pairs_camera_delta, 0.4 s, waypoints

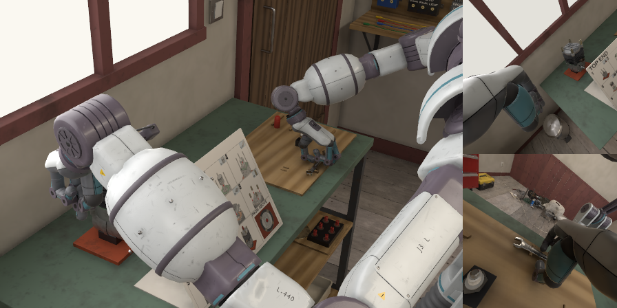R 284 34 1966, 3 87 49, 87 22 -44, 13, tips 24 35 134, 26 81 135, 9 54 93. L -265 103 1055, -3 86 51, 67 40 -63, 0, tips 29 -55 100, 26 -61 154, 8 -55 93. Base. Camera 1038, 3 -86 -51

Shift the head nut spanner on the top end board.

R: position x=+0 y=+0 z=+0 grip=-7 thumb thumb_x=+0 thumb_y=+5 thumb_z=+0 index index_x=+1 index_y=-5 index_z=+0 middle middle_x=-1 middle_y=+0 middle_z=+0 | L: position x=+0 y=+0 z=+0 thumb thumb_x=+0 thumb_y=+0 thumb_z=+0 index index_x=+0 index_y=+1 index_z=+0 middle middle_x=+0 middle_y=+0 middle_z=+0 | base forward=+0 left=+0 turn_left=+0.0
